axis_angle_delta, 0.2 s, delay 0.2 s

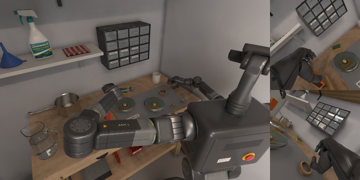R 655 -20 122, 33 59 -74, 37 64 67, 8, tips 18 30 106, 18 63 108, 6 43 74, -10 40 66, -21 39 60. L 407 454 262, 39 8 -92, -89 -21 -40, 70, tips 15 -4 125, 21 -89 126, 4 -89 125, -12 -90 121, -27 -90 109. Base. Camera -356 409 836, 81 -11 -58, -14 -99 -1

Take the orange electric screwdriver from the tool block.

right position: 0.0 0.0 0.0; rotation: -0.89 -0.10 -0.45 0.1; gripper: 0.8; thumb: 0.0 0.0 0.0; index: 0.0 0.0 0.0; middle: 0.0 0.0 0.0; little: 0.0 0.0 0.0
left position: -0.6 6.0 -1.5; rotation: -0.04 0.13 0.99 9.6; gripper: 7.0; thumb: 0.0 0.1 0.0; index: 0.0 0.0 0.0; middle: 0.0 0.0 0.0; ring: 0.0 0.0 0.0; little: 0.0 -0.2 0.0
base: 0.0 0.0 0.0
